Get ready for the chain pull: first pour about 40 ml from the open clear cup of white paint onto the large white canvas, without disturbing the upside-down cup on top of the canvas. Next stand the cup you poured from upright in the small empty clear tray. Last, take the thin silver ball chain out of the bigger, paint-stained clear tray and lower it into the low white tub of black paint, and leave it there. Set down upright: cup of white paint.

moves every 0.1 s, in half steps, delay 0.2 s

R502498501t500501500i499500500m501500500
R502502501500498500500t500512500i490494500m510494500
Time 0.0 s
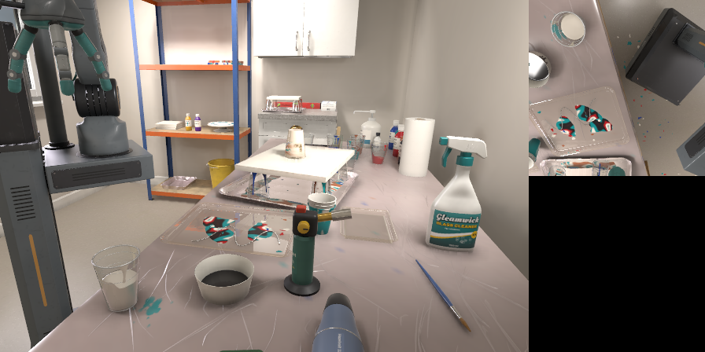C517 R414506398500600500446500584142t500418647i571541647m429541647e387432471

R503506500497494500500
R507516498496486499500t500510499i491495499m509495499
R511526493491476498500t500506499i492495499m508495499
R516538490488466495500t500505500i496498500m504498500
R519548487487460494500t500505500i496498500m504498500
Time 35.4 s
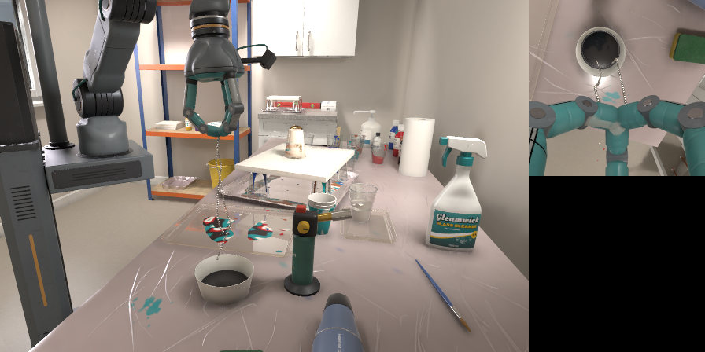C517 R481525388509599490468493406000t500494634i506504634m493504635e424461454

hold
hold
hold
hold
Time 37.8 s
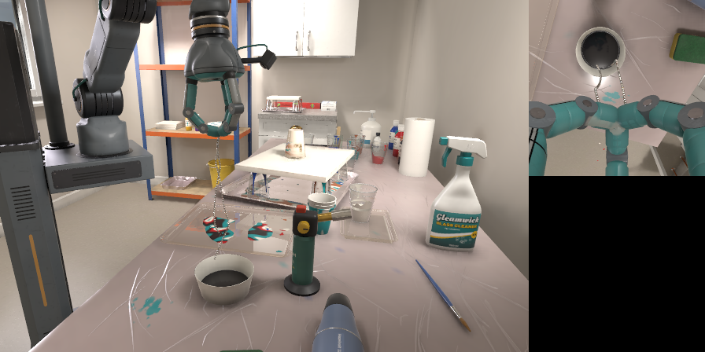C517 R481525388509599490468493406000t500494634i506504634m493504635e424461454

R502520507
R502532507
R505548507
R506560508
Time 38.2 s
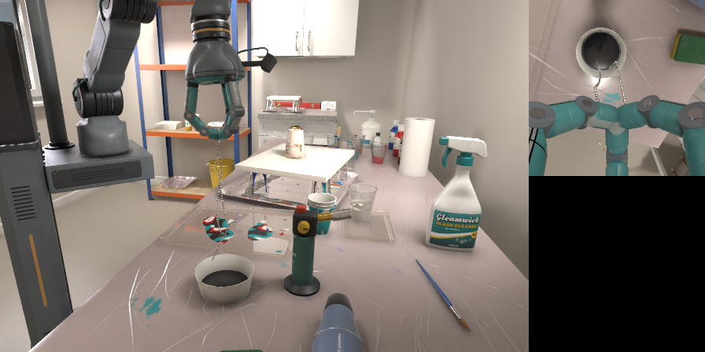C517 R482528389509599490468493406000t500494634i506504634m493504635e424461454

R506572508
R504580508
R500584506
R499588504
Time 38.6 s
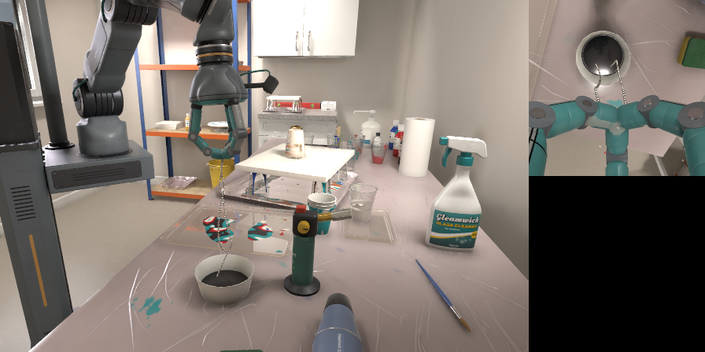C517 R483538390509599490468493406000t500494634i506504634m493504635e425462454

R496588502
R496586499
R496584499
R496584499
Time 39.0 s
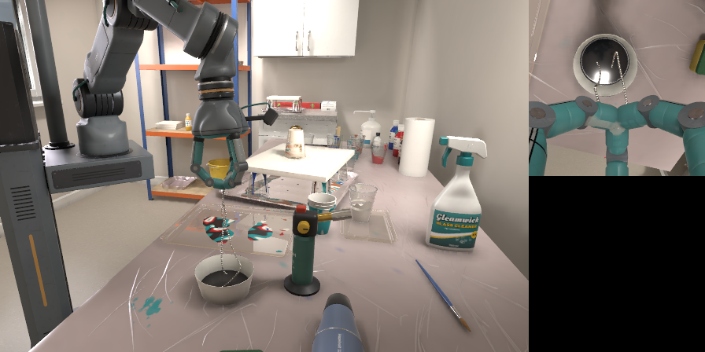C517 R482552390509599490468493406000t500494634i506504634m493504635e427466452

R496580502
R494580500
R494578500
R497578500
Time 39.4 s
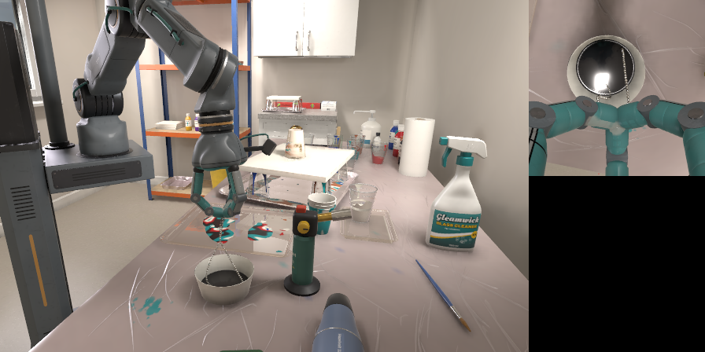C517 R482565389509599490468493406000t500494634i506504634m493504635e428471449

R497578500
R497576500
R497572500
R496568502
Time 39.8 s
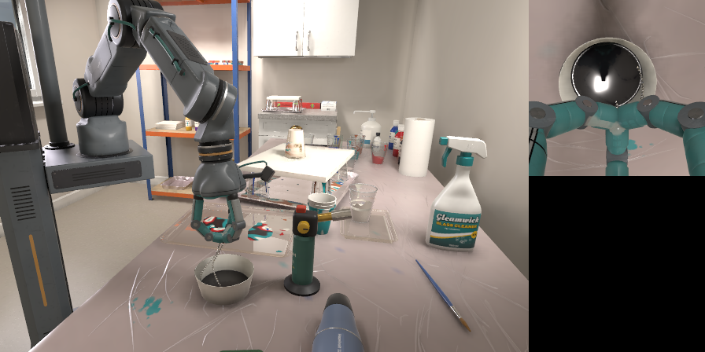C517 R481577389509599490468493406000t500494634i506504634m493504635e430477447

R497558500
R496548502
R497534500
R499524502
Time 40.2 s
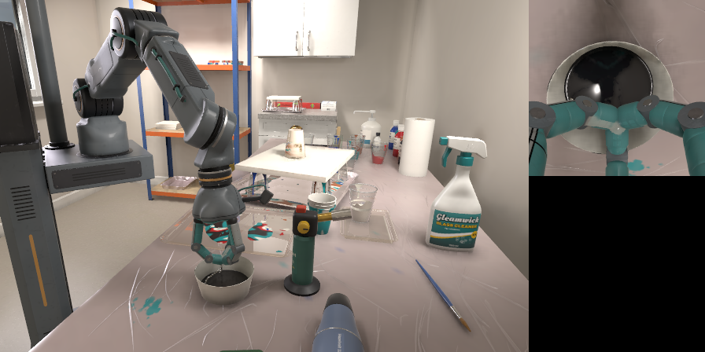C517 R481587389509599490467494406000t500494634i506504634m493504635e432482445

hold
hold
hold
hold
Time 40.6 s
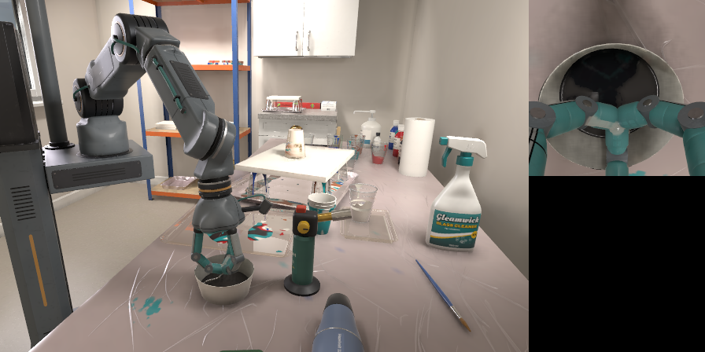C517 R481591389509599490467493406000t500494634i506504634m493504635e432484444

hold
Rt500503496i495497494m506496494
Rt500496498i502501497m499501497
Rt500491499i507504498m494504498
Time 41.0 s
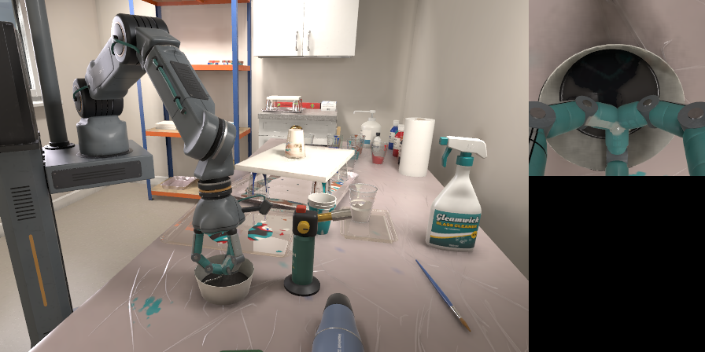C517 R481591389509599490467493406000t500494634i506504634m493504634e432484444

Rt500490500i508505499m493504499
Rt500494501
Rt500498500i503501501
hold
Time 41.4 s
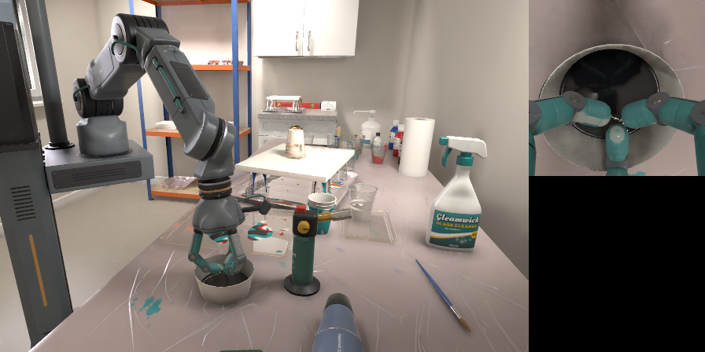C517 R481591389509599490467493406015t500484633i513508632m487507632e432484444

R499496502t500495500i505503501m495503501
R499488502t500488500i510506500m490506500
R499474502
R496448505
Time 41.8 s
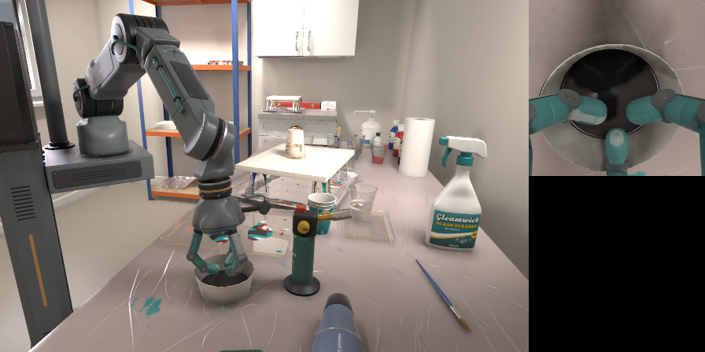C517 R481590389509599490467493406026t500478633i518510633m482510633e432484444

R491422511i503502500m497502500
R482396521t500493504i510506507m490506507
R474382530t500490507
R468380538
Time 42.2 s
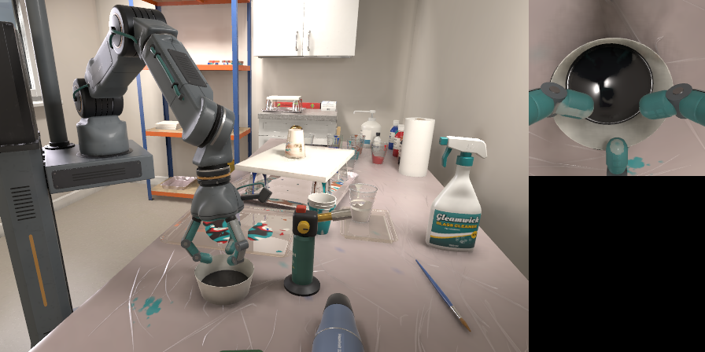C517 R480581390509599490467493406044t500470634i526515635m474515634e430477447

R465390541t500495504
R470414535t500498501
R477438527t500498501
R487464518t500501499
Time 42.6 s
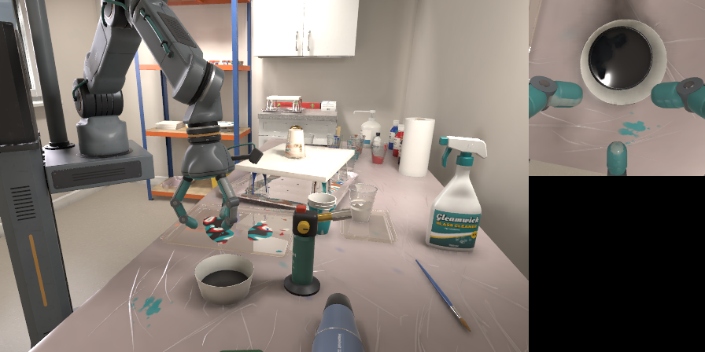C517 R475564395510599489468493406060t500462640i533519639m467519639e424462453

hold
Rt500501499
hold
hold
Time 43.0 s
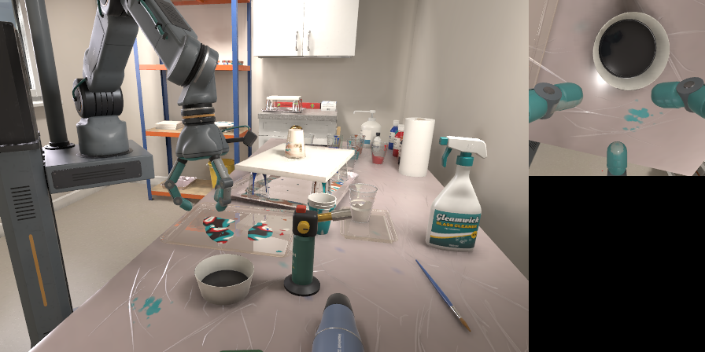C517 R473560397509599490467493406059t500463639i533519639m467519639e422458455

hold
hold
hold
hold
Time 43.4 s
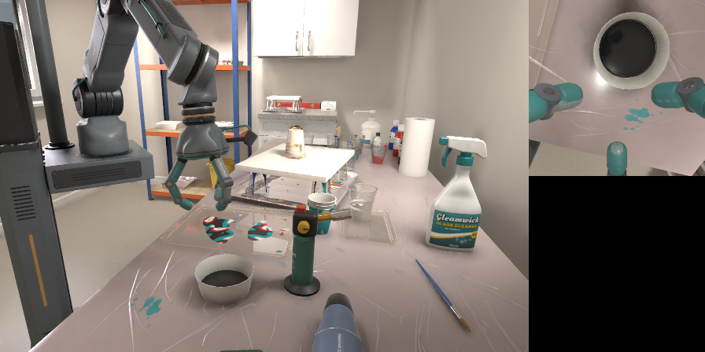C517 R473560397509599490468493406059t500462639i533519639m467519639e422458455

hold
hold
hold
hold
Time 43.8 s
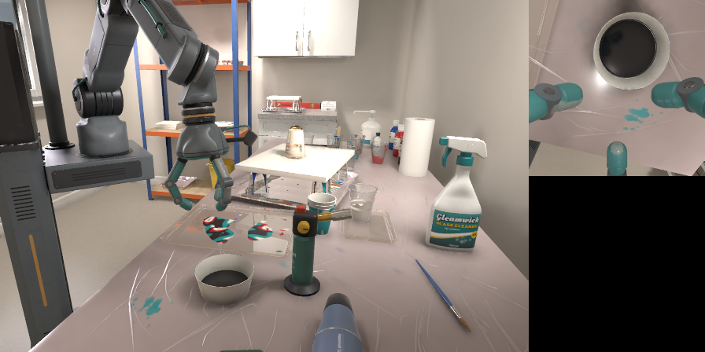C517 R473560397509599490468493406059t500462639i533519639m467519639e422458455

hold
hold
hold
hold
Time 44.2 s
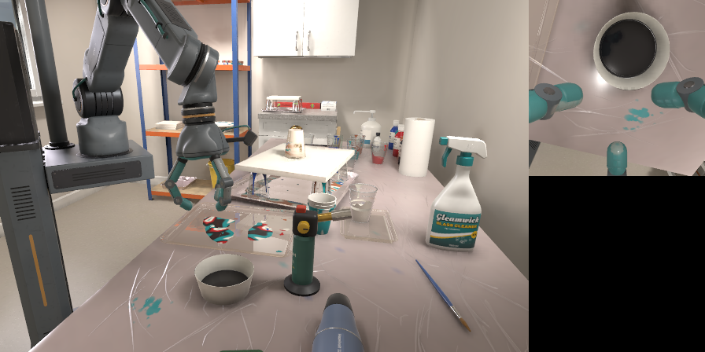C517 R473560397509599490468493406059t500462639i533519639m467519639e422458455

hold
